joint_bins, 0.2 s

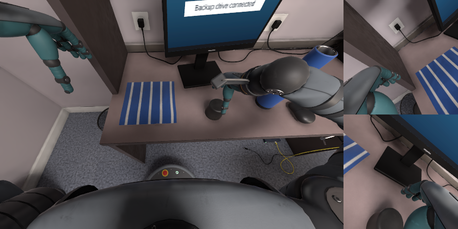R joints 69 69 -54 141 -117 91 -114, 374 -191 106, 0 0 -100, 100 0 0, 96, tips 15 -12 123, 21 106 124, 4 106 125, -13 107 122, -28 104 102. L joints 113 67 -63 126 93 -104 58, 357 212 260, 0 0 -100, -100 0 0, 96, tips 15 12 123, 21 -106 124, 4 -106 125, -13 -107 122, -28 -104 102. Torso joints 560. Camera 119 -3 444, 49 -2 -87, -4 -100 0

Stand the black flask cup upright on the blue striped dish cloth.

126 129 127 130 125 126 129 255 128 128 128 128 128 128 128 128 128 128 128 128 128 128 128 128 130 129 128 128 128 126 255 128 128 128 128 128 128 128 128 128 128 128 128 128 128 128 128
